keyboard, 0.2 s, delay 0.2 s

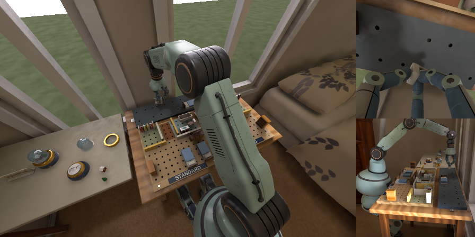R -111 514 547, 0 100 1, -99 0 -10, 5, tips 0 -15 146, 6 6 144, -4 7 142. Base. Camera 604, 0 80 60, 100 0 0

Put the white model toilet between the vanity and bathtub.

> d29 r3 s11 e18 z24
